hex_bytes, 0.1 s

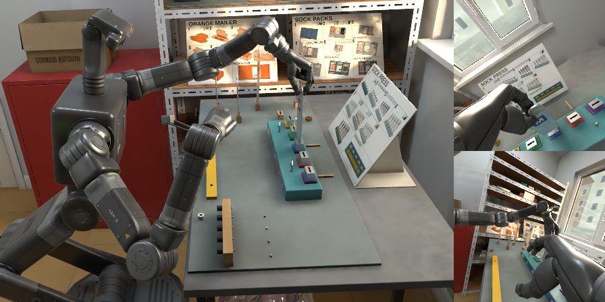R -61 558 1125, -11 73 68, 47 -56 68, 70, tips 15 4 124, 24 89 125, 6 89 125, -10 40 66, -22 39 60. L 216 544 1365, 4 99 -15, -100 5 1, 2, tips 15 -37 124, 23 -55 125, 7 -54 125, -10 -41 58, -21 -39 54. Base. Camera 807, -2 48 87, 100 4 0

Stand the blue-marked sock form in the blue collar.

8297D478D7D07FA81244D800800800800800800800800800800800800800800800800800800800800800F097FF817804800800800800800800800800800800800800800800800
